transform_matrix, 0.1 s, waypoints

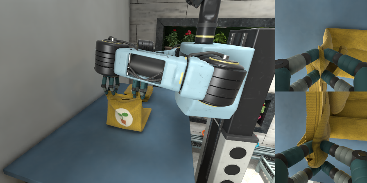R 287 -48 191, 6 20 -98, -11 -97 -20, 0, tips 18 -11 129, 19 6 127, -19 7 129, -19 -8 128. L 431 -69 190, -1 21 -98, -13 -97 -21, 2, tips 19 10 128, 19 -8 128, -19 -8 129, -19 8 128. Base. Camera 206 582 459, 13 -92 -36, -99 -15 2
right matrix: 0.992 -0.111 0.059 0.287 -0.120 -0.973 0.196 -0.048 0.036 -0.201 -0.979 0.191; gripper: 0.000; thumb: 0.018 -0.011 0.129; index: 0.019 0.006 0.127; middle: -0.019 0.007 0.129; ring: -0.019 -0.008 0.128
left matrix: 0.992 -0.129 -0.012 0.431 -0.123 -0.970 0.209 -0.069 -0.039 -0.205 -0.978 0.190; gripper: 0.002; thumb: 0.019 0.010 0.128; index: 0.019 -0.008 0.128; middle: -0.019 -0.008 0.129; ring: -0.019 0.008 0.128
base: 0.000 0.000 0.000

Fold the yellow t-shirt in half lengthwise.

right matrix: 0.992 -0.113 0.055 0.289 -0.122 -0.973 0.196 -0.034 0.031 -0.201 -0.979 0.191; thumb: 0.018 0.007 0.120; index: 0.019 -0.018 0.113; middle: -0.019 -0.018 0.112; ring: -0.019 0.019 0.111
left matrix: 0.992 -0.129 -0.012 0.433 -0.124 -0.970 0.210 -0.054 -0.039 -0.207 -0.978 0.190; gripper: 0.000; thumb: 0.019 -0.007 0.120; index: 0.019 0.018 0.112; middle: -0.019 0.018 0.112; ring: -0.019 -0.017 0.113
base: -0.002 -0.012 0.000
